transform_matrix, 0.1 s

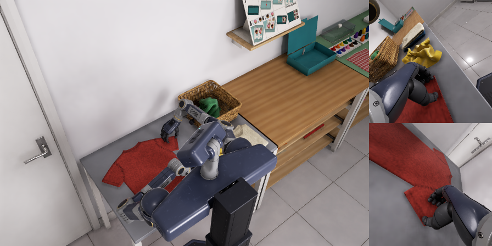R 612 -216 816, 0 0 -100, 4 100 0, 42, tips 15 18 125, 21 75 126, 4 75 125, -12 76 122, -27 78 109. L 292 -148 816, 0 0 -100, -5 100 0, 36, tips 15 -21 124, 21 -72 125, 4 -72 125, -12 -73 122, -27 -75 109. Base. Camera -525 524 2389, 55 -41 -73, -60 -80 0
right matrix: -0.999 0.037 0.001 0.612 0.037 0.999 0.000 -0.216 -0.001 0.000 -1.000 0.816; gripper: 0.042; thumb: 0.015 0.018 0.125; index: 0.021 0.075 0.126; middle: 0.004 0.075 0.125; ring: -0.012 0.076 0.122; little: -0.027 0.078 0.109
left matrix: -0.999 -0.052 0.001 0.292 -0.052 0.999 -0.004 -0.148 -0.001 -0.004 -1.000 0.816; gripper: 0.036; thumb: 0.015 -0.021 0.124; index: 0.021 -0.072 0.125; middle: 0.004 -0.072 0.125; ring: -0.012 -0.073 0.122; little: -0.027 -0.075 0.109
base: 0.000 0.000 0.000

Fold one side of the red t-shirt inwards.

right matrix: -0.999 0.037 -0.002 0.612 0.037 0.999 -0.002 -0.215 0.001 -0.002 -1.000 0.812; gripper: 0.031; thumb: 0.015 0.023 0.125; index: 0.021 0.068 0.126; middle: 0.004 0.070 0.125; ring: -0.012 0.071 0.122; little: -0.027 0.073 0.109
left matrix: -0.999 -0.052 0.000 0.292 -0.052 0.999 -0.004 -0.146 0.001 -0.004 -1.000 0.813; gripper: 0.026; thumb: 0.015 -0.026 0.124; index: 0.021 -0.067 0.125; middle: 0.004 -0.067 0.125; ring: -0.012 -0.068 0.122; little: -0.027 -0.070 0.109
